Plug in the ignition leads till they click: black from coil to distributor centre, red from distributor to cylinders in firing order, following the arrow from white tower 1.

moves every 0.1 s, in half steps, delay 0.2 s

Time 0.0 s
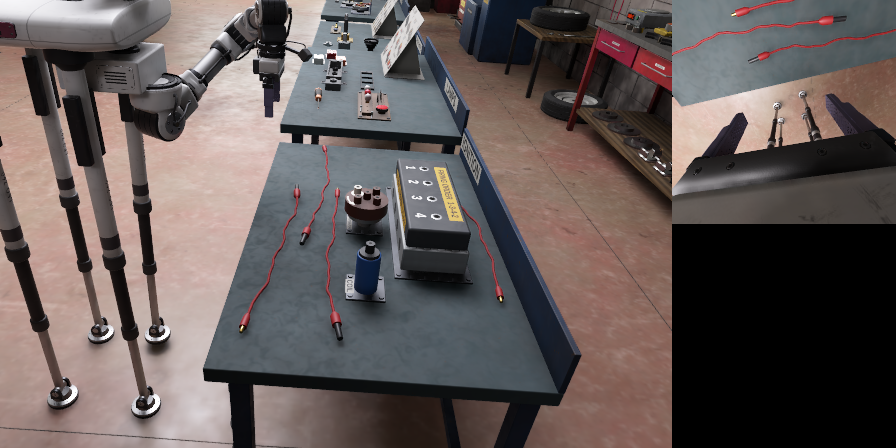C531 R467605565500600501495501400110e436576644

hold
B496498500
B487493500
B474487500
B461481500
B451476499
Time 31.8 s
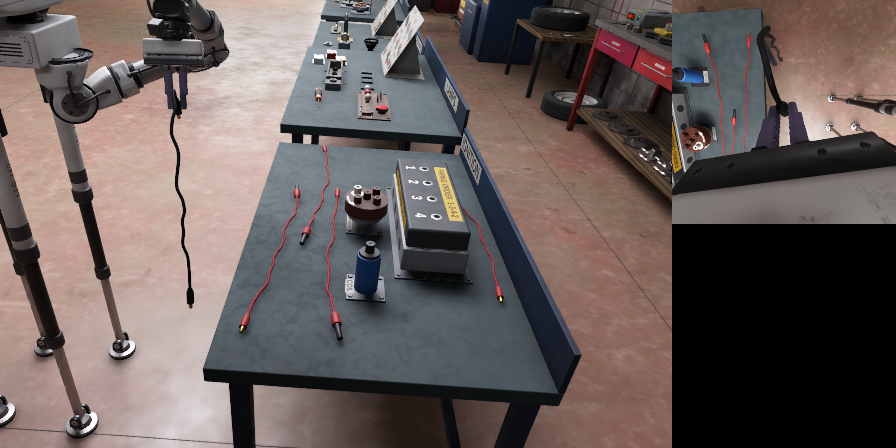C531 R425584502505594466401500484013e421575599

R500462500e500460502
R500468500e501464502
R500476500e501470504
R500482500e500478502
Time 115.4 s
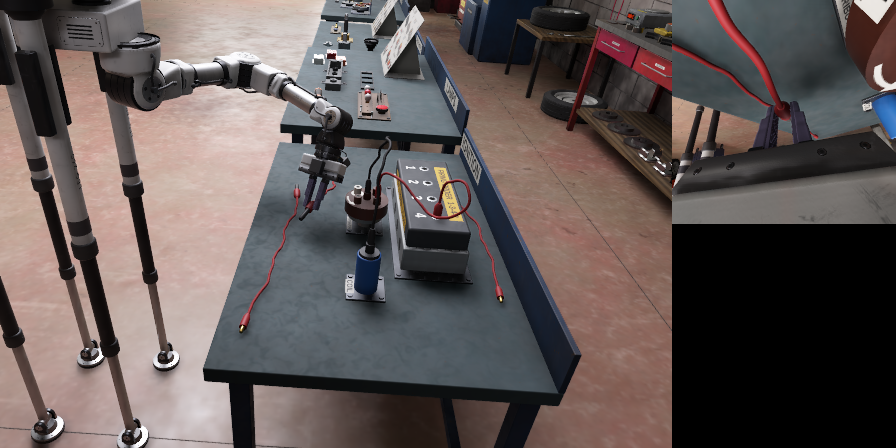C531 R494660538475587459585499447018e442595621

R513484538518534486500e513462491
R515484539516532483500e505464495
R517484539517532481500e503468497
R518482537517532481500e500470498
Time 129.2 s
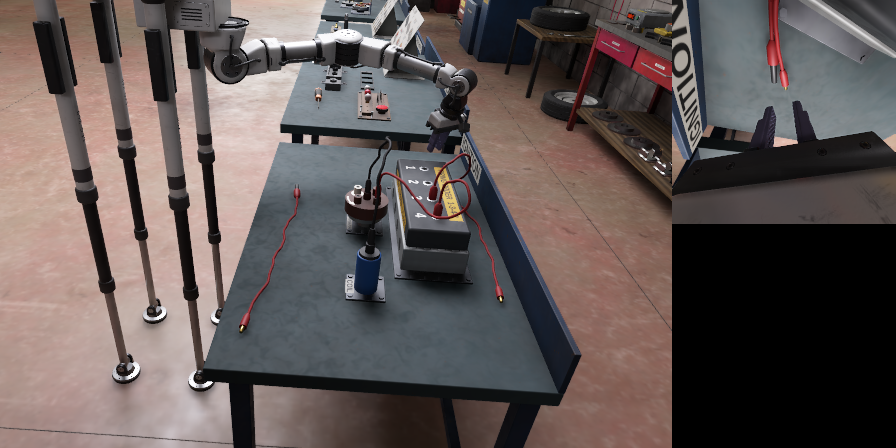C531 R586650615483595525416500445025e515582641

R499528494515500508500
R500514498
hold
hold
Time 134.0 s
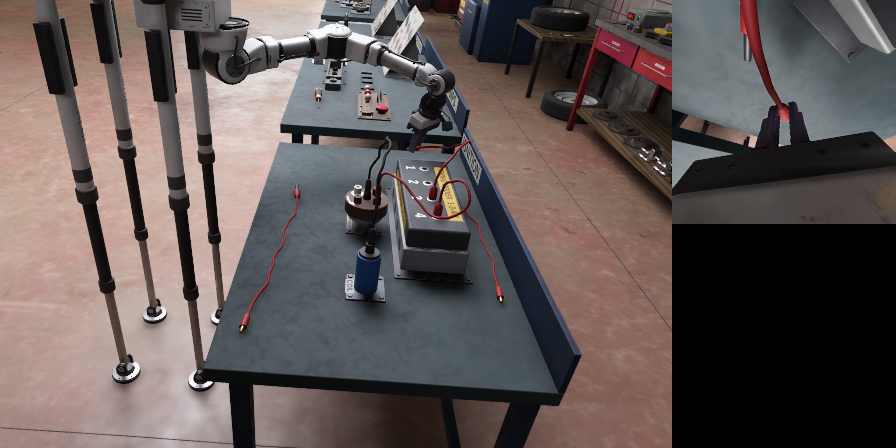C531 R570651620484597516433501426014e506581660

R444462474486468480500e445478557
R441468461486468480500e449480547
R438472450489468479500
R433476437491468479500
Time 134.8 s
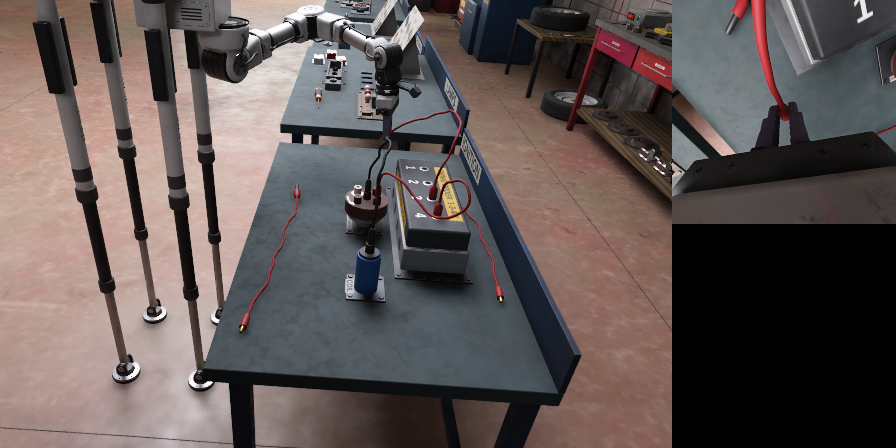C531 R546637605512599497473501404014e487572679

R441492403494482472500
R448494401495486470500e556474431
R451496398495488468500e567472409
R455498395496492466500
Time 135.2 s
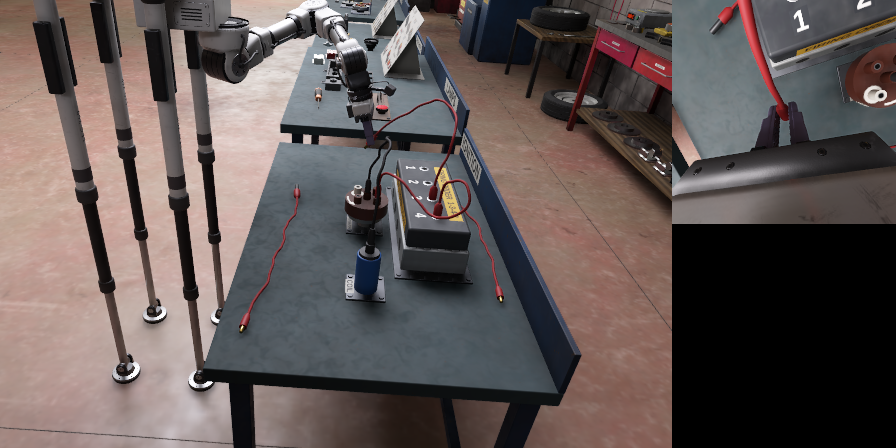C531 R533634585532595497488501401014e492567674

R458500391496496466500
R463500390498498467500e572490349
R465500391498500467500e559492333
R468502394498500465500e546500328
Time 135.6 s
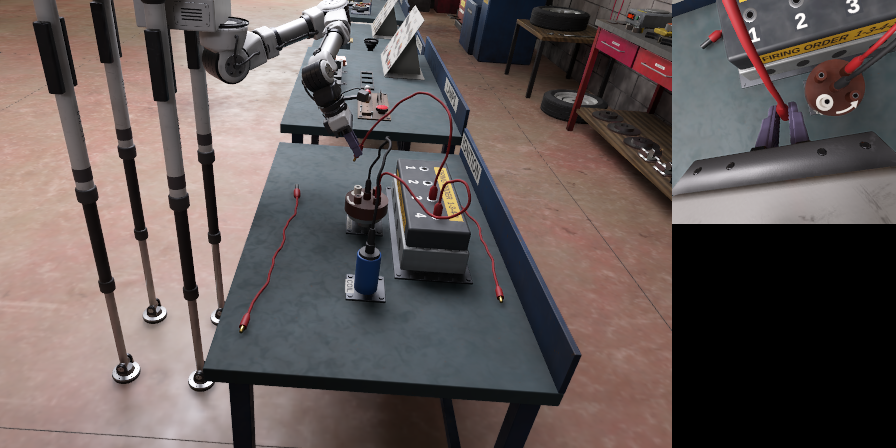C531 R524634564554584497494500400014e507562652

R474506401498500467500e529512338
R504512425497500477500e514516392
R532520454499500487500e506516450
R542524481e504512491
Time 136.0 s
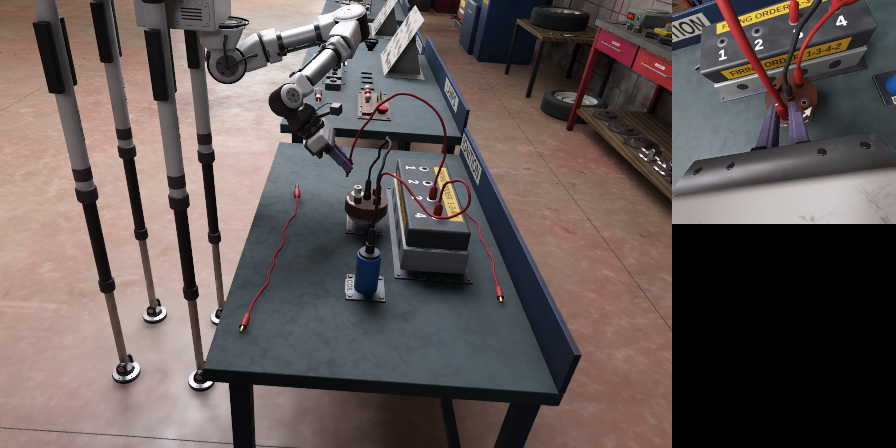C531 R518634542573568496495500400014e517562617

R530522495
R515514499
hold
hold
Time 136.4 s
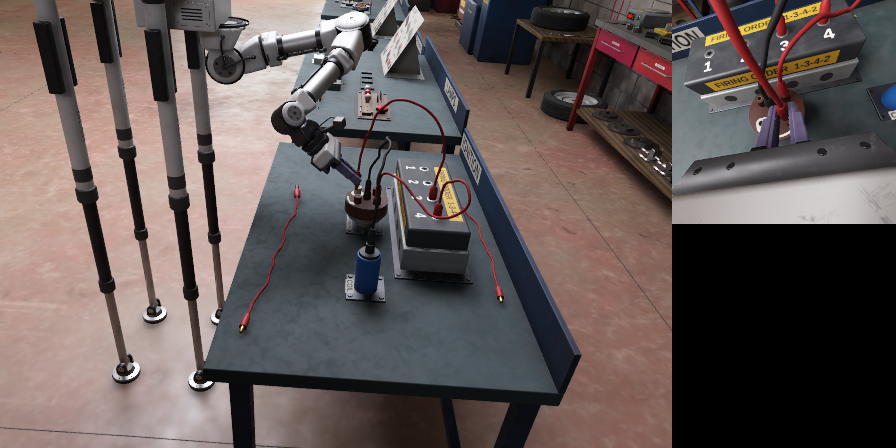C531 R524639536577564496495500400014e518565611

R500500500
hold
hold
R500508500499500498500
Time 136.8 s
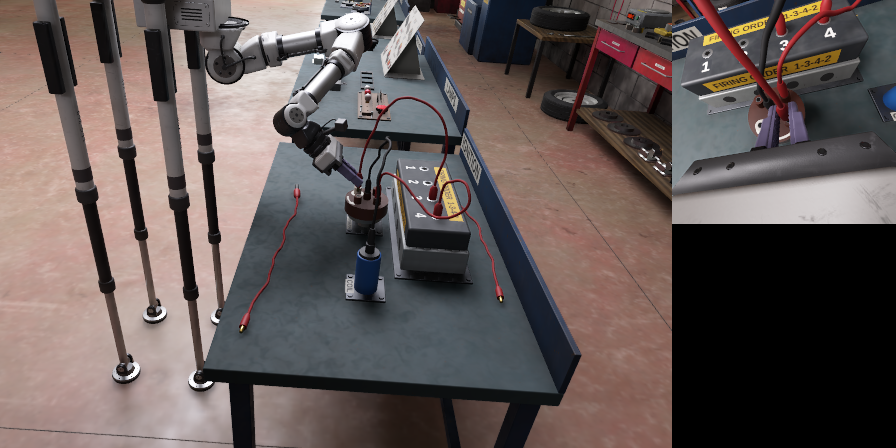C531 R525640536577564496495500400014e518566611

R502516499499500496500
R502518499499500496500
R500514498
R500512500
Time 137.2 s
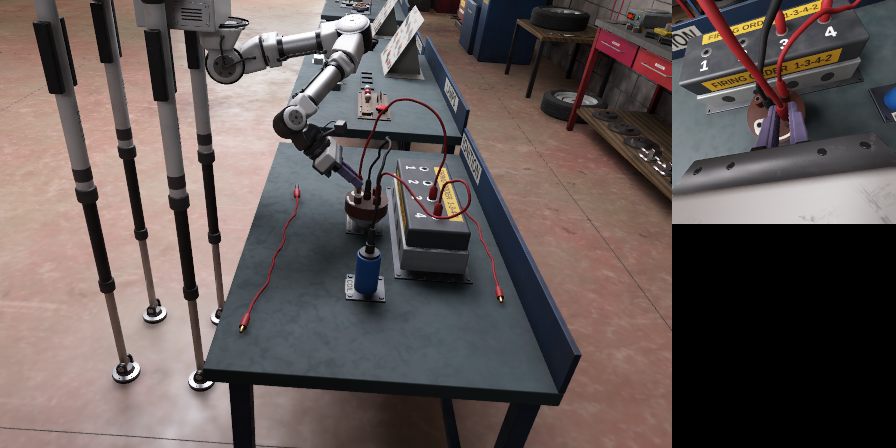C531 R525641536578563496495500400014e518567610

R500512500
hold
hold
hold
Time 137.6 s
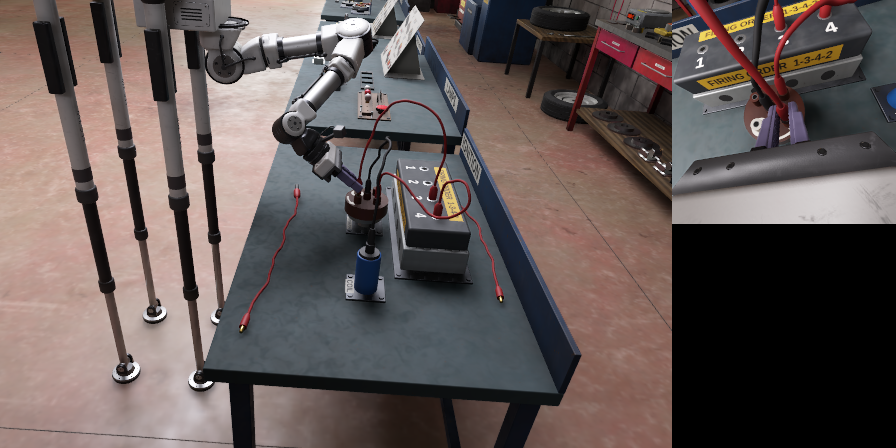C531 R525644536578562496495499400014e519569609

hold
R500514500501500504500
R502524500e501508496
R502532499501500506500e502510499
R502534499502500507500
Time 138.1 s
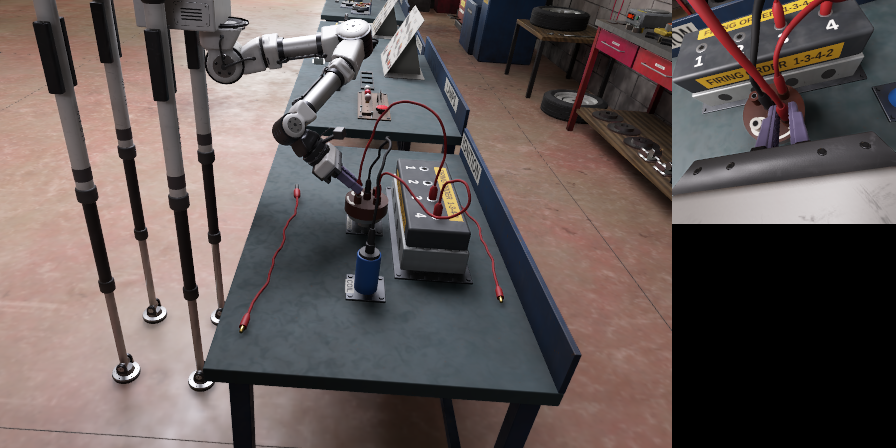C531 R525645536578563496495500400014e519570609

R502540499502500509500
R502542499502502511500
R502544499
hold
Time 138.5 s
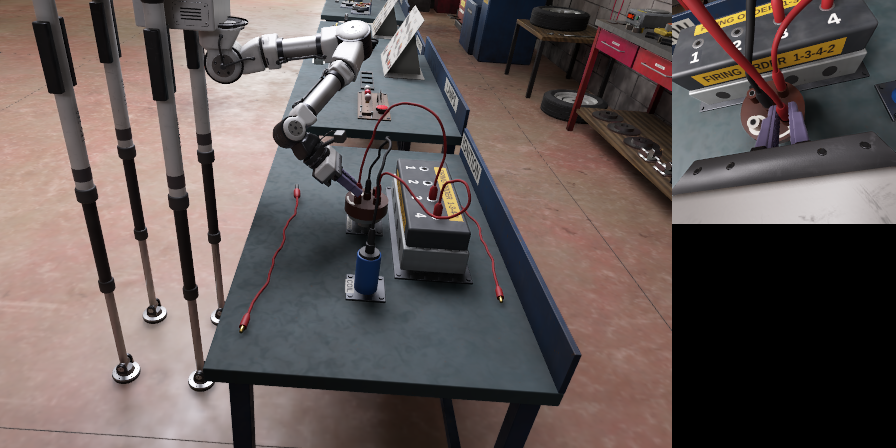C531 R525646536578563496495500400014e519571608

R502532500502500507500
R502520500501500504500
R500508500500502502500e498496500
R500498500498502500500
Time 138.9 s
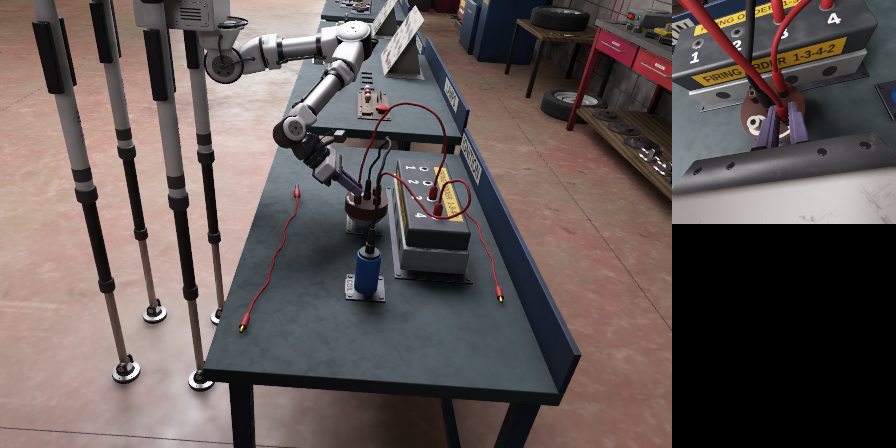C531 R525646536578563497495500400014e519571608

R500496500
hold
R500496500500500498500
hold
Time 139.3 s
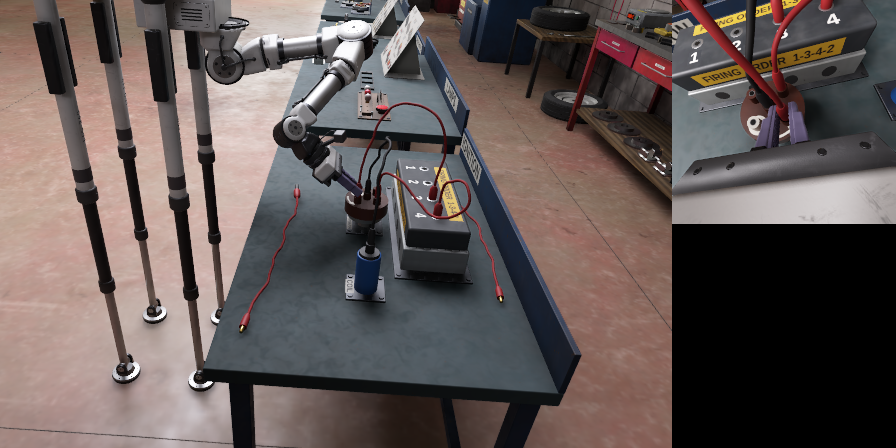C531 R525646536578563496495499400014e519570609

hold
R500496500500500498510
R500496500500500498507
hold
hold
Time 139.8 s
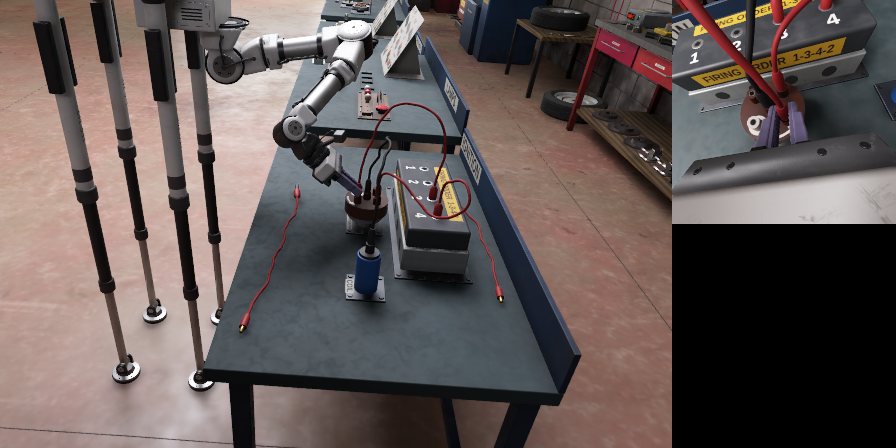C531 R525646536578563496495500400014e519570609

R496498501500500500500
R481488502
R463474501500500502509
R434468502501502504500e496484483
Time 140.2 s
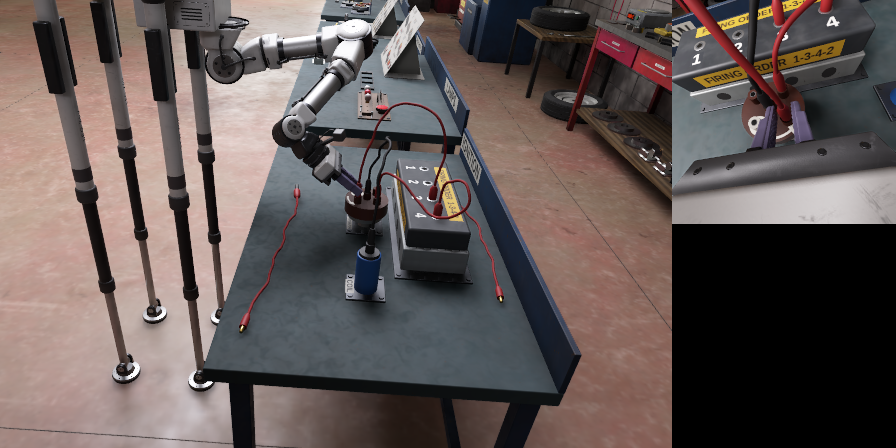C531 R525645536578562496495500400021e519570609

R414470506502504511500e495490478
R416492507502508519500e501504494
R432516508503514530500e504514519
R455526508505520532500e504514544
